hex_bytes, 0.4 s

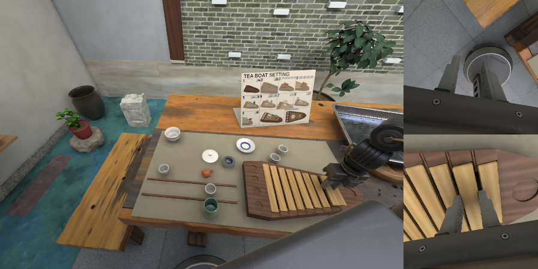R 497 593 289, 0 100 0, 100 0 -9, 25. L -519 402 115, 0 100 0, 84 0 54, 32. Base. Head -19 46. Camera 662, 0 72 69, 100 0 0

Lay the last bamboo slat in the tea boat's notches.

8018008267FD7F97E1A34800800800800800800B5E800800800800800
